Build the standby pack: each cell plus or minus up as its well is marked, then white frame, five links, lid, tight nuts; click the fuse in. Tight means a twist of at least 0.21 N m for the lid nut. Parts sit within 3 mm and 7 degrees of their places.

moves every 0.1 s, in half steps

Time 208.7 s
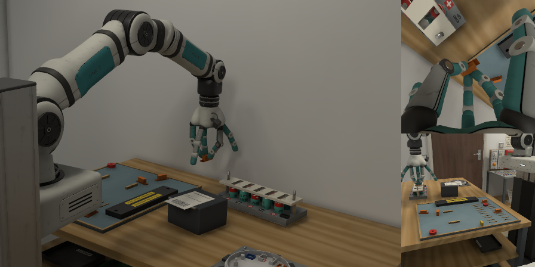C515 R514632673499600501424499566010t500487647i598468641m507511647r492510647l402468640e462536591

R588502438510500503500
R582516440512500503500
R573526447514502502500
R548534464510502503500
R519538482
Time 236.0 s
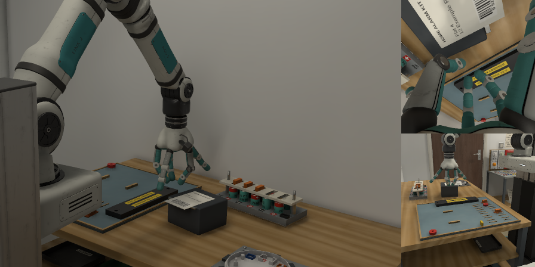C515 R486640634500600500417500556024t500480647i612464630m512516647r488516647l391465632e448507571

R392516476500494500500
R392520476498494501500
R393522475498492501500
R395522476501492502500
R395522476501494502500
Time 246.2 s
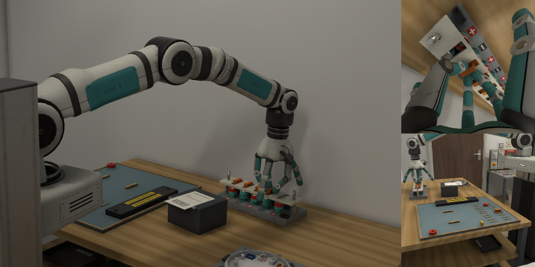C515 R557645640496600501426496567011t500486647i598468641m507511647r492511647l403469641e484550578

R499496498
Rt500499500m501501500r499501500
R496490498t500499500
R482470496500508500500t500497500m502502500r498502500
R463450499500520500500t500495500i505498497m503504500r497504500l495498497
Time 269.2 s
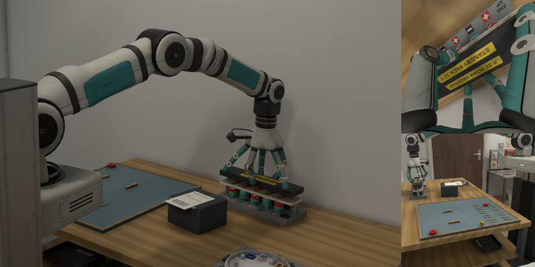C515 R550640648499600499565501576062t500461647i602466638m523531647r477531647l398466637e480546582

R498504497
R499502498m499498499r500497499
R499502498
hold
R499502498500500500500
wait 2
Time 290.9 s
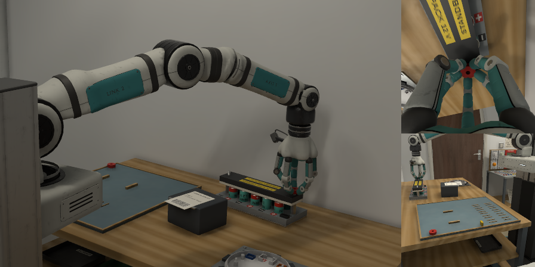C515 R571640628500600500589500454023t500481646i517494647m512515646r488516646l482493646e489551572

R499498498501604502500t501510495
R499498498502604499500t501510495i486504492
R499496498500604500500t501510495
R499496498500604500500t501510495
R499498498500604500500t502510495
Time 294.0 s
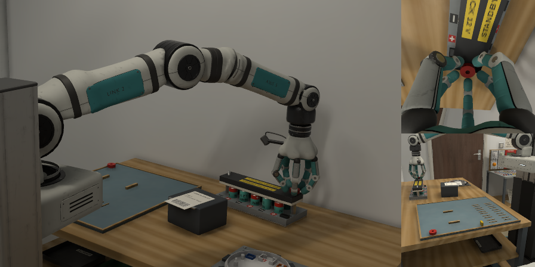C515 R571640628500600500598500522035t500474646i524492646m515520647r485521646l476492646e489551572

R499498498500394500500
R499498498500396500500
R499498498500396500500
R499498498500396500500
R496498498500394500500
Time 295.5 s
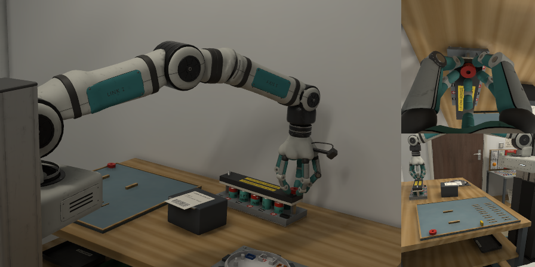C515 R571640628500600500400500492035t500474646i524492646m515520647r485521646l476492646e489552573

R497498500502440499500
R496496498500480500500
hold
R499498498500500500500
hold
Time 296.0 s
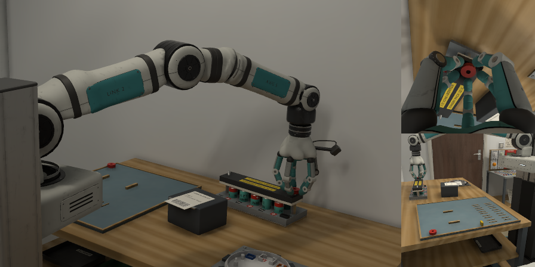C515 R571640628500600500406500466035t500474646i524492646m515520647r485521646l476492646e489551572

hold
R499498498500504500500t500501500i499500500m499499500r501499500l501501500
R499498498500508500500t500505500i496501500m497496500r503497500l504502500
R497498500500510500500t500508500i492502500m495493500r505494500l507503500
R496496498500516500500t500510500i490503500r506492500l509503500
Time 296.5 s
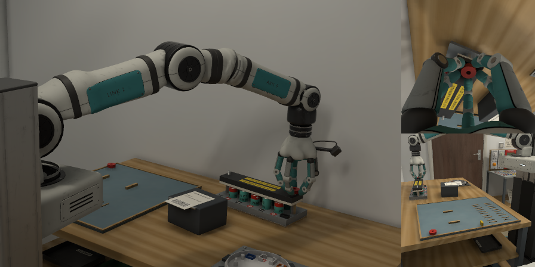C515 R571640628500600500404500470027t500479646i521493647m513518647r487518646l479493646e489552572

R496496498500550500500t500505500i495501500m500499500r503496500l504502500
R499498498500586500500t500502499i498501499m497497498r501498499l502501499
R499500498500602500500t500505496i493503495m493492495r504493495l507502495
R496500498500604500500t500509494i488505492m489488492r507489492l512503492
R497498500500604500500t500510494i486505492m489487491r508488492l514503492
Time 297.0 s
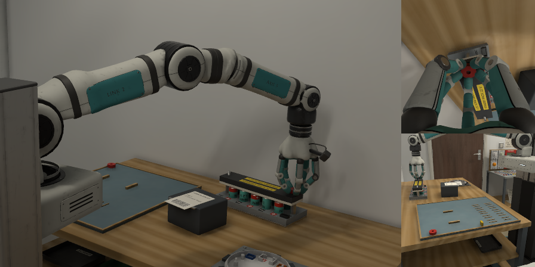C515 R571640628500600500410500543023t500481646i518494646m512516647r489516646l482494646e489551572

R497496500500606500500t500510495i487505493l513503493
R497496500500606500500m490489492
R497496500500606500500
R497496500500606500500
R497496500500604500500
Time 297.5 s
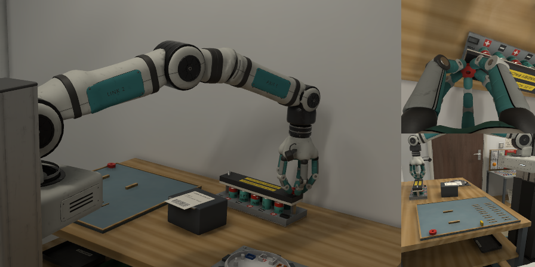C515 R571641628500600500488500599022t500481646i518494646m512515647r489515646l482494646e489551572

R497496500500604500500
R499496498500606500500
R499496498500606500500
R499496498500606500500
R497496500500606500500
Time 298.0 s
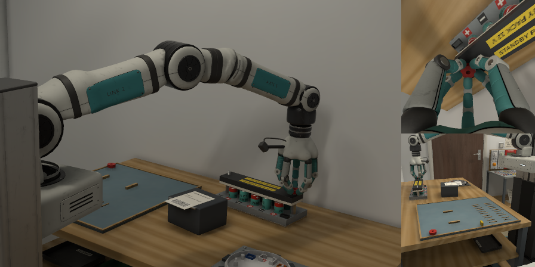C515 R571641628500600500577500563022t500481646i518494646m512515647r489515646l482494646e489551572

R497496500500604500500
R499496498500604500500
R499496498500606500500
R499496498502606499500
R499496498502606499500
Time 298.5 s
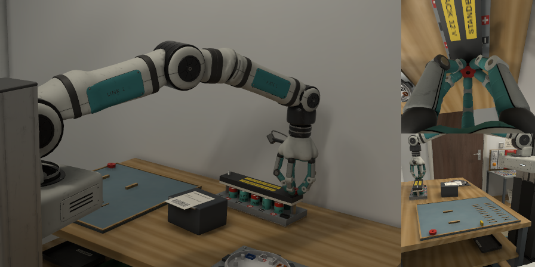C515 R571641628500600500595500469022t500481646i518494646m512515647r488515646l482494646e489551572

R499496498500606500500i488505493m490490493r509490493l513502493
R499496498500604500500
R499496498500604500500
R499496498500606500500
R499496498500606500500
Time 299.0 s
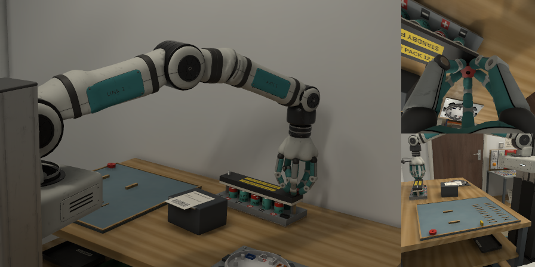C515 R571641628500600500525500403022t500481646i518494646m512515647r488515646l482494646e489551572

R499496498500606500500
R499496498500606500500
R499496498500604500500
R497496500500584500500
R497496500500544500500
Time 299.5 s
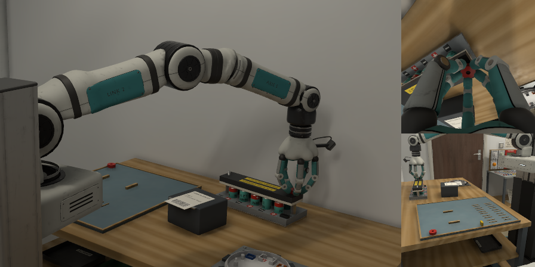C515 R571641628500600500437500422022t500481646i518494646m512516647r488516646l482494646e489551572

hold
hold
R499496498499496498500t500508496i490503495m492491495r507492495l511503495
R499496498499492498500t500503498i496501498m497497498r503497498l504501498
R499496498500490500500t500499500i501500500m501500500r500501500l499500500
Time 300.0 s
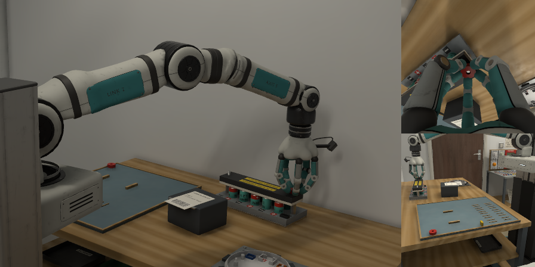C515 R571641628500600500435500424023t500481646i518494646m511516647r488516646l482494646e489552573

R499498498500484500500
R499498498502450499500t500499500m501500500r500501500l499500500
R496498498502414499500t500499500i501499500
R498498497500398500500t500497500i502498500m502502500r499502500l498499500
R499498498500396500500t500496500i504498499m502503499r498503499l496499499
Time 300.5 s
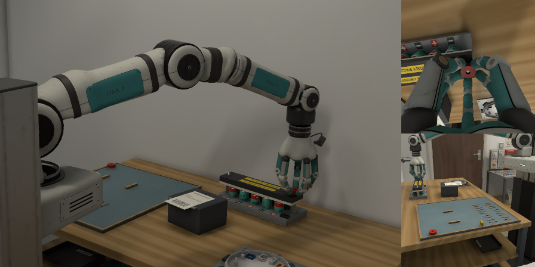C515 R571641628500600500486500401028t500478646i520494646m513518647r487518647l480493647e489551572

R497498500500394500500i503499500r498502500l496499499
R496498498500394500500m502502500l498499500
R496498498500396500500t500499500m501501500r500501500l499500501
R499498498500396500500i501500500
R499498498500394500500
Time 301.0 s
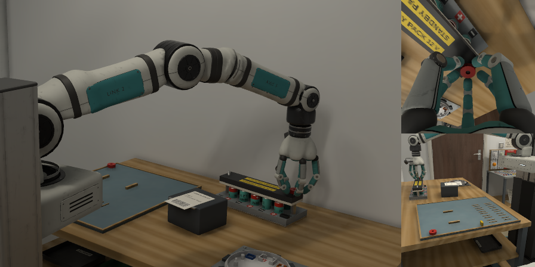C515 R571641628500600500576500435034t500475646i523493646m515520647r485520646l476492647e489551572

R499498498500394500500
R498496497500394500500
R496498498500396500500
R497498500500396500500l499500500
R497498500500394500500
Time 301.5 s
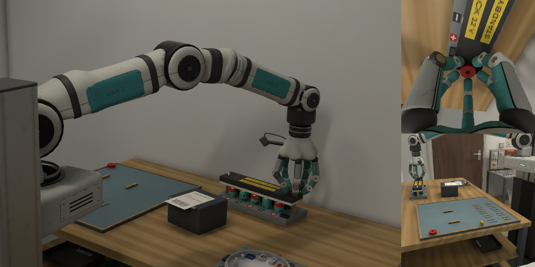C515 R571641628500600500596500529034t500475646i524493646m515520647r485520646l476492647e489552572

R499498498500394500500
R499496498500396500500
R498498497500396500500
R496498498502394499500
R497498500502394499500
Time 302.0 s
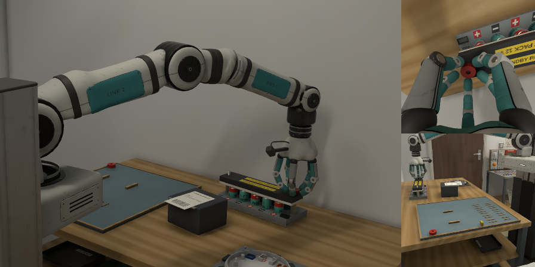C515 R571641628500600500527500596034t500475646i524493646m515520647r485520646l475492647e489551572

R499496498499396498500
R499498498499396498500
R497498500500394500500
R496498498500394500500
R498496497500396500500
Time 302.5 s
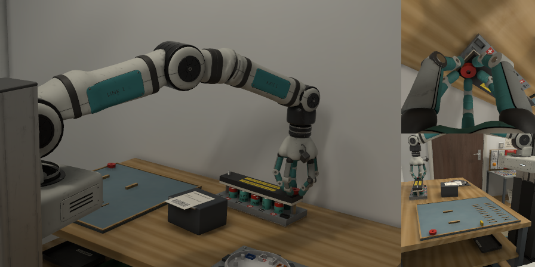C515 R571641628500600500434500575034t500475646i524493646m515520647r485520646l475492647e489551572

R499496498500396500500
R497498500500394500500
R497498500502394499500
R499498498502394499500
R498498497500416500500
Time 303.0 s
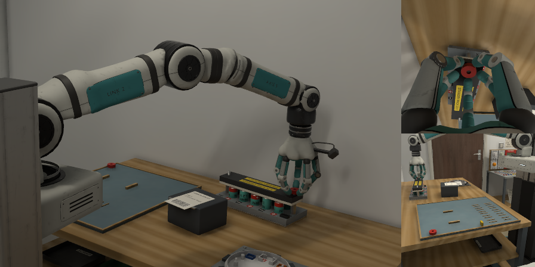C515 R571641628500600500401500484034t500475646i524493646m515520647r485520646l475492647e489551572

R498498497500458500500
hold
hold
R497498500500500500500
hold
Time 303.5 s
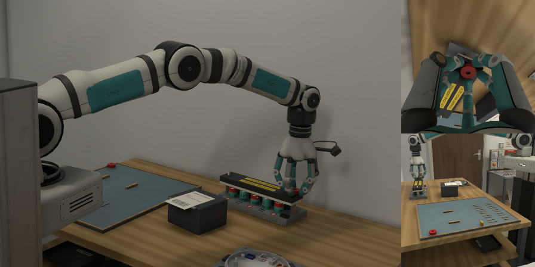C515 R571641628500600500406500466034t500475646i524493646m515520647r485520646l475492647e489552572

hold
R497496500500504500500t500503500i498500500m498498500r501498500l503501500
R497496500500508500500t500506500i494502500m496495500r504495500l507502500
R497498500500510500500t500509500i491503500m494492500r505493500l510503500
R497498500500516500500t500505500i491503500m497496500r503496500l505502500
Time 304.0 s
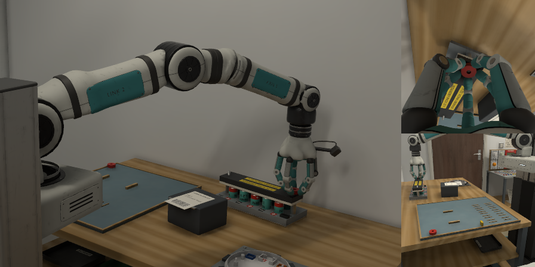C515 R571641628500600500404500470025t500480647i520494647m513517647r488517647l481494647e489552573

R497498500500550500500t500499500i501500500m500500499l506502499
R497500500500586500500t500504498i495502497m495494496r503495497l506502497
R496500498500602500500t500508496i490504493m492490493r506491494l511503494
R498498497500604500500t500511494i484506491m489487491r508488492l514504491
R496498498500604500500i485506492m490488492l514504492
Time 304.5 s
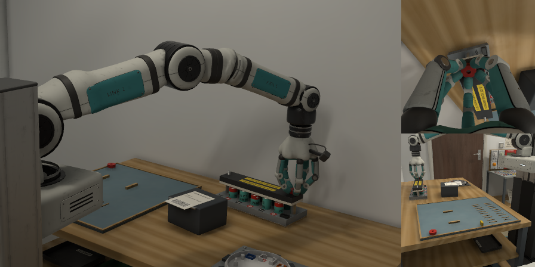C515 R571641628500600500410500543022t500481647i519493646m512516647r489515646l482494647e489552572

R497498500500606500500
R497496500500606500500t500510495m491488493
R497496500500606500500i487507492
R497498500500606500500
R496498501500604500500
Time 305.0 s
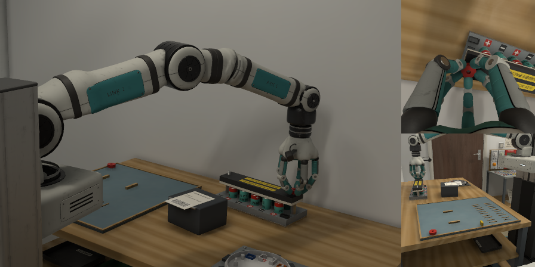C515 R571641628500600500488500599022t500481646i519493646m512516647r489515646l482494647e489552572

R496496501500604500500
R496496501500606500500
R496498501500606500500
R496498501502606499500
R497496502502604499500i487507493m493488493r507490494l515503492
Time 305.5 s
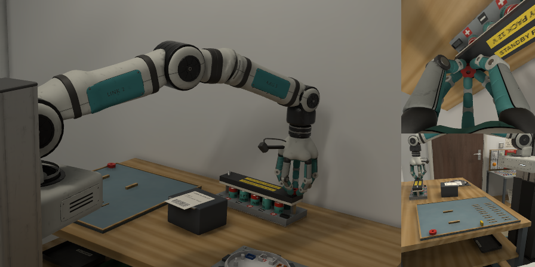C515 R571641628500600500577500563022t500481646i518493646m511516647r489515646l482494647e489551572

R498496501500604500500
R498498501501606502500
R498498501502606499500
R498496501502606499500
R498496501500606500500
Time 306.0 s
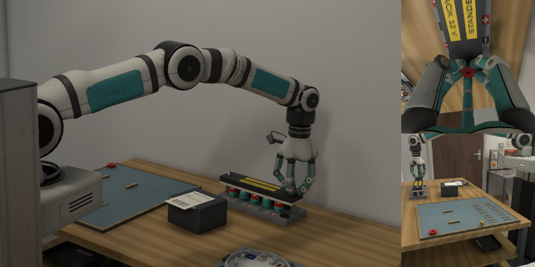C515 R571641628500600500595500469022t500481646i518494646m511516647r488515646l482494647e489551573

R498498501500604500500
R498498501502604499500
R498496501502606499500
R498498501502606499500
R498498501500606500500
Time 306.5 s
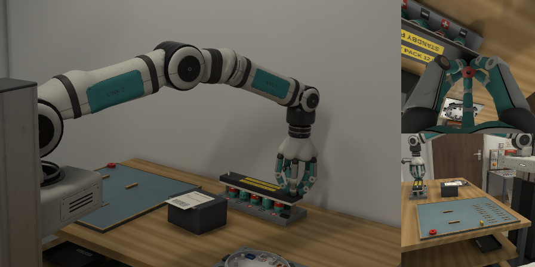C515 R571641628500600500525500403022t500482646i518494646m511516647r488515646l482494647e489551573

R500496500500606500500i487506493m493487493r508489493l514505492
R500498500502604499500
R499498498502604499500
R499496498500586500500
R499498498500544500500
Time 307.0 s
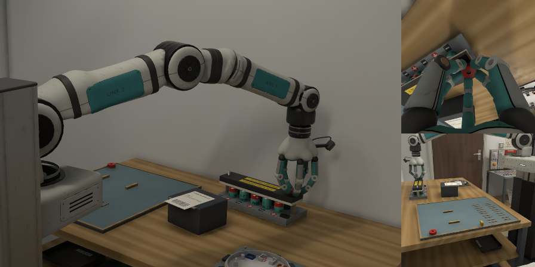C515 R571641628500600500437500423022t500482646i519494646m512516647r489516646l482495647e489552573

hold
Rt500506497i491505495m495490495r505492495l510502494
Rl510502495
Rt500504498i495503497m497494497r503495497l506501497
R499498498500496500500t500501500i499500500m500499500r500499500l501500500
R499498498500492500500t500499500i501500500m500501500r500501500l499500500
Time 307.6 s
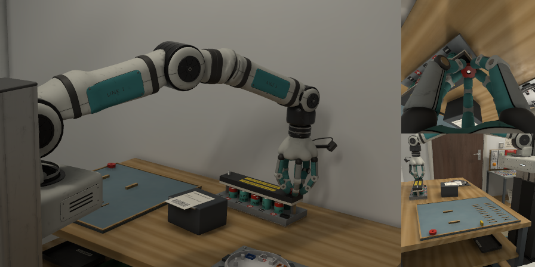C515 R571641628500600500434500424024t500481647i520493647m512517647r488516647l481494647e489552573

R499498498500490500500
R497498500500472500500m501500500r500501500
R497498500502434499500t500499500i501500500m501500500r500501500l499500500
R499498498502406499500t500495500i504498500m504503500r498504500l496499500
R499498498500396500500i505498500m503503499r497504500l495498500
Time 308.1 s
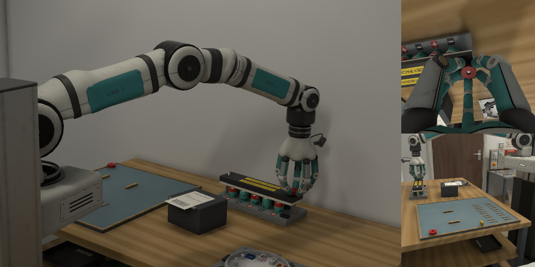C515 R571641628500600500484500401031t500477647i522493647m514519647r487519647l479493647e489551573

R499498498500394500500i503499500m502502499
R497498500500394500500r499501500
R498496497500396500500
R498496497500396500500
R498498497500394500500
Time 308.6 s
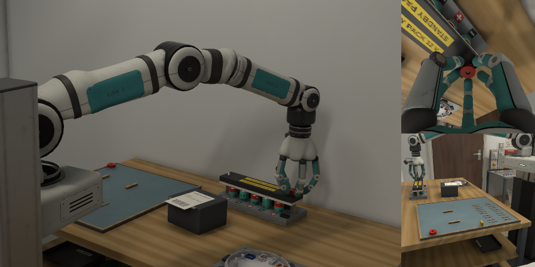C515 R571641628500600500574500433035t500475647i525492647m515521646r485521647l476492647e489552573

R497498500500394500500
R497498500500394500500
R497498500500396500500
R499498498500396500500
R499496498500394500500
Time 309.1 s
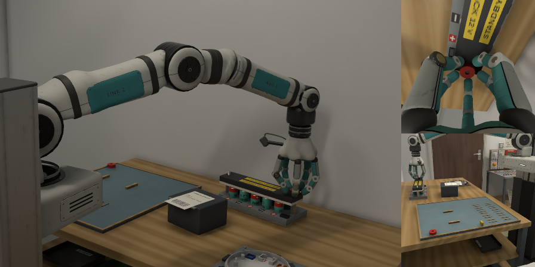C515 R571641628500600500596500527035t500475647i525492647m515521646r485521647l476492647e489552573

R498496497500394500500
R496498498500396500500
R497498500500396500500
R497498500500394500500
R499498498500394500500
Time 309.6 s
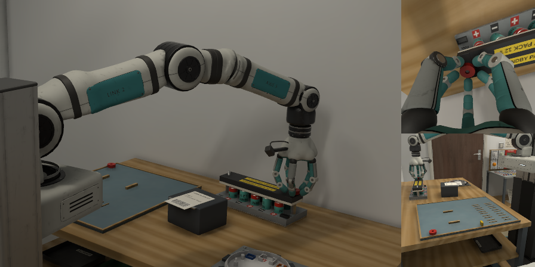C515 R571641628500600500529500596035t500475647i525492647m515521646r485521647l476492647e489552573

R498498497502396499500
R498498497502396499500
R497496500500394500500
R497498500500394500500
R497498500499394498500
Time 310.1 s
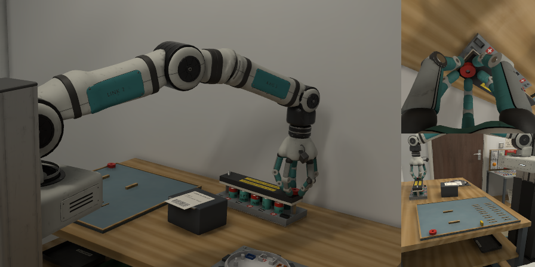C515 R571641628500600500435500576035t500475647i525492647m515521646r485521647l476492647e489552573

R499496498499396498500
R499498498500396500500
R498498497500394500500
R498498497500394500500
R497496500500398500500
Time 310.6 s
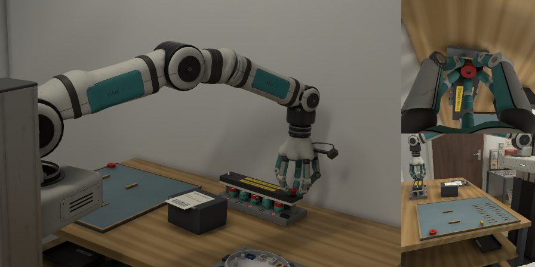C515 R571641628500600500401500486035t500475647i525492647m515521646r485521647l476492647e489552573

R497498500500432500500
R497498500502474499500
hold
R498496497500500500500
hold
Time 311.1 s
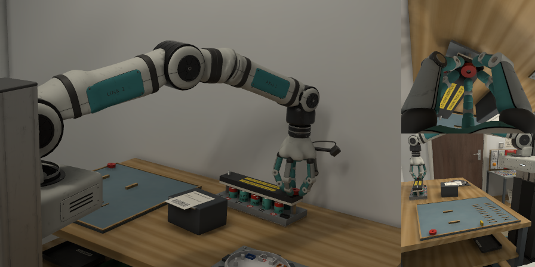C515 R571641628500600500406500466035t500475647i525492647m515521646r485521647l476492647e489551573

R499498498t500501500i499500500m499500500r501499500l501501500
R499498498500504500500t500505500i495501500m497497500r503496500l505502500
R498498497500506500500t500508500i492502500m495494500r505493500l508503500
R498498497500508500500t500508500i490503500m494491500r506491500l505502500
R499498498500512500500i494502500m497496500r503495500l506502500
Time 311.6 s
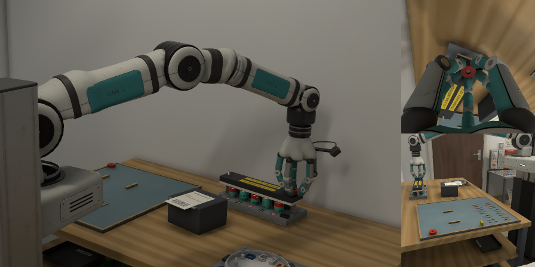C515 R571641628500600500404500471024t500481648i519493648m512517648r488516648l480494648e489552573

R499498498500542500500t500502499i496502498m499498499r502497498l504501498
R499500498500580500500t500506496i492503494m495494495r505492494l510502495
R498500497500600500500t500510494i486505491m492489492r508488491l514504492
R496498498502606499500t500510494i485505491m491488491r509487491l515504491
R497498500500606500500m492489492r508487492l514504492
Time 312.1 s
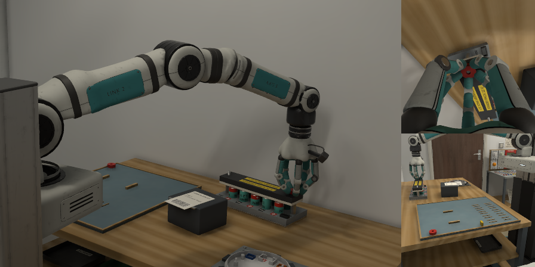C515 R571641628500600500413500549022t500481646i518493647m511516646r489516647l482494647e489551572

R497496500500606500500i486506492m492489493
R497496500500606500500
R497496500500604500500
R497496500500604500500
R497496500500606500500
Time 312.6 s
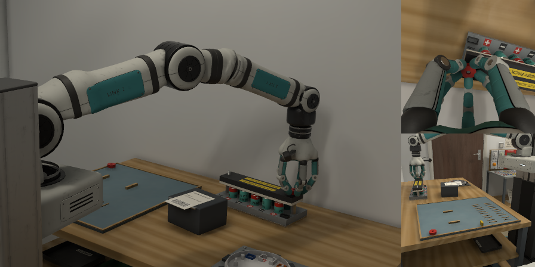C515 R571641628500600500494500600022t500481646i518493647m511516646r489516647l482494647e489552573

R497496500500606500500
R497496500500604500500
R497496500502604499500
R497496500502606499500
R497496500500606500500
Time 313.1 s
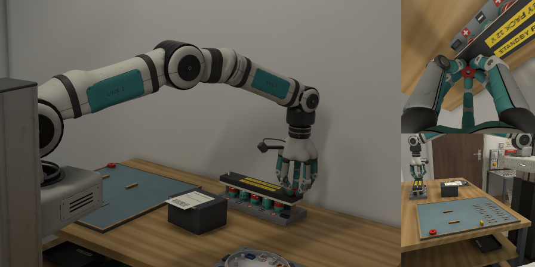C515 R571641628500600500581500559022t500481646i518493647m511516646r489516647l482494647e489551572

R499496498500606500500
R499496498500606500500
R499496498502604499500i487507492r507487492l513506492
R497496500502604499500
R499496498500606500500
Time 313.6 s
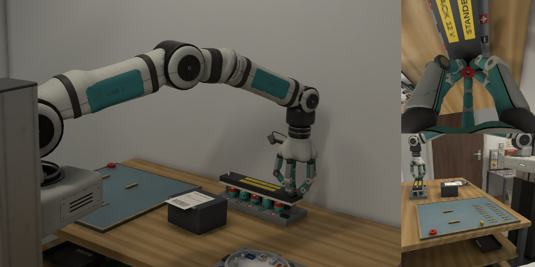C515 R571641628500600500593500464022t500481646i518494646m511516646r489516647l482494647e489551572

R499496498500606500500
R499496498502606499500
R499496498502604499500
R499496498500604500500
R499496498500606500500
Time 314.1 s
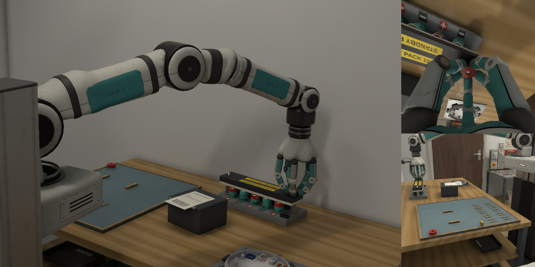C515 R571641628500600500520500402022t500481646i518494646m511516646r489516647l482494646e489552573

R499496498500606500500
R499496498500606500500
R499496498500606500500
R499496498502592499500
R498496497502552499500
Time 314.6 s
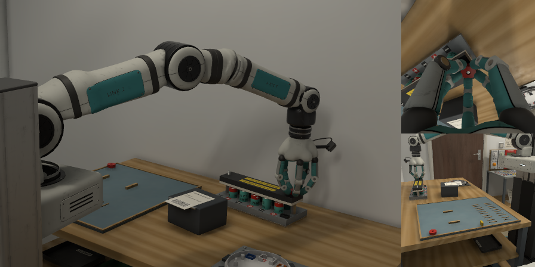C515 R571641628500600501435500424022t500482646i518494646m511516646r488516647l482494646e489552572

hold
Ri487506493m494488493
hold
Rt500506497i491504496m496492496r505491495l509504496
R499496498500496500500t500501499i498501499m499498499r501498499l502501499
R499496498500492500500t500499500i500500499m500501500r500501500l499500500
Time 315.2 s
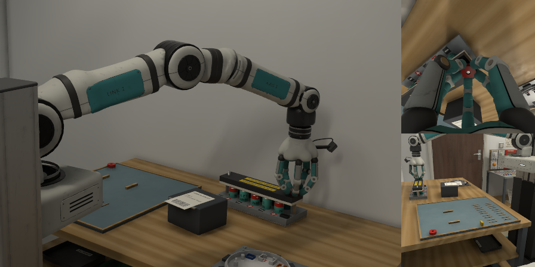C515 R571641628500600501434500425023t500481646i519494647m511517646r488516647l481494647e489551572

R499498498500490500500i501500500r500501500
R497498500500478500500t500499500m501500500r500501500
R496498498499442498500i501500500m501500500l500500499
R496498498499410498500t500496499i504498499m503502499r498503499l497499499
R497498500500398500500t500496499m503503499l495499499
